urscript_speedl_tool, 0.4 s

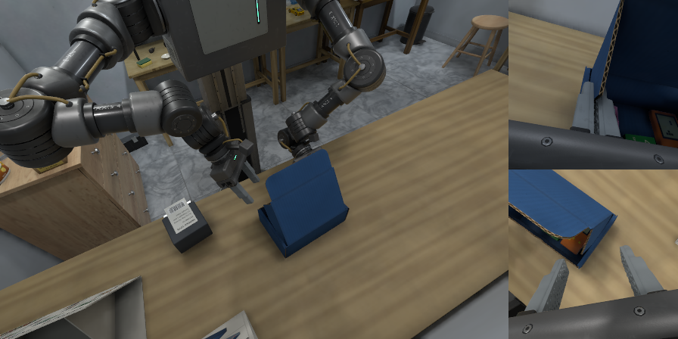R -66 515 375, 44 88 -18, -22 -10 -97, 62. L 161 654 474, 47 28 -83, -87 0 -49, 2. Base. Camera 762, -9 76 65, 99 11 0

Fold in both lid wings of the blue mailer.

speedl(in_tool([0.173, -0.011, 0.026, 0.87, -0.20, -0.90]), a=5) # right
rq_move(112) # right
speedl(in_tool([0.000, 0.000, 0.000, 0.00, 0.00, 0.00]), a=5) # left
rq_move(255) # left
set_base([0.000, 0.000, 0.000])
